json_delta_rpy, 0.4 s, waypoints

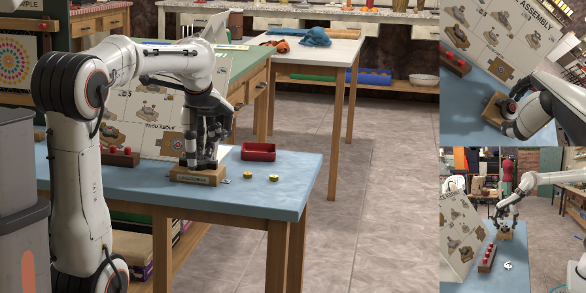R 563 104 858, -1 -1 -100, 96 29 -1, 69, tips 21 21 177, 34 112 178, 9 112 178, -14 57 94, -30 55 84. Base. Camera -699 -724 1334, 82 50 -29, 53 -85 3

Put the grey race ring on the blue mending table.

{"arm": {"position": {"x": 0.1, "y": -0.8, "z": 0.4}, "rotation": {"roll": 0.0, "pitch": -0.5, "yaw": 0.0}, "grip": 0.43, "thumb": {"thumb_x": 0.0, "thumb_y": 5.0, "thumb_z": 0.0}, "index": {"index_x": 0.0, "index_y": -5.0, "index_z": 0.0}, "middle": {"middle_x": 0.0, "middle_y": -5.0, "middle_z": 0.0}, "ring": {"ring_x": -0.1, "ring_y": 0.0, "ring_z": -0.2}, "little": {"little_x": 0.3, "little_y": 0.0, "little_z": 0.1}}, "base": {"forward": 0.5, "left": -0.3, "turn_left": 0.0}}
